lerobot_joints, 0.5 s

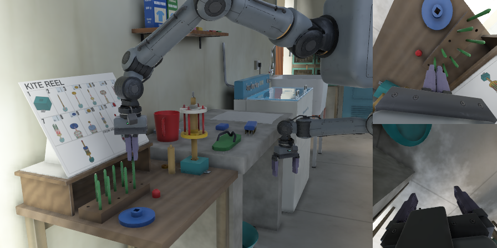R joints 9 -7 -40 76 -2 -87 42, 389 51 599, 0 0 -100, 0 -100 0, 94. L joints 30 115 -80 84 -44 26 57, 128 773 837, 0 0 -100, 27 96 0, 7. Torso joints 338. Base. Camera -897 925 1147, 93 -30 -21, -31 -95 -3
{"right_j1.pos": 9.0, "right_j2.pos": -7.4, "right_j3.pos": -39.8, "right_j4.pos": 75.8, "right_j5.pos": -1.8, "right_j6.pos": -87.4, "right_j7.pos": 42.1, "right_grip.pos": 100, "left_j1.pos": 29.5, "left_j2.pos": 115.2, "left_j3.pos": -80.0, "left_j4.pos": 83.6, "left_j5.pos": -43.8, "left_j6.pos": 26.3, "left_j7.pos": 56.6, "left_grip.pos": 7, "t1.pos": 337.6, "forward.pos": 0.0, "left.pos": 0.0, "turn_left.pos": 0.0}

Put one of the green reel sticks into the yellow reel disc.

{"right_j1.pos": 9.0, "right_j2.pos": -7.4, "right_j3.pos": -39.8, "right_j4.pos": 75.8, "right_j5.pos": -1.8, "right_j6.pos": -87.4, "right_j7.pos": 42.1, "right_grip.pos": 100, "left_j1.pos": 28.2, "left_j2.pos": 124.5, "left_j3.pos": -67.8, "left_j4.pos": 93.2, "left_j5.pos": -53.6, "left_j6.pos": 28.0, "left_j7.pos": 59.4, "left_grip.pos": 0, "t1.pos": 337.6, "forward.pos": -0.2, "left.pos": 0.0, "turn_left.pos": 0.0}
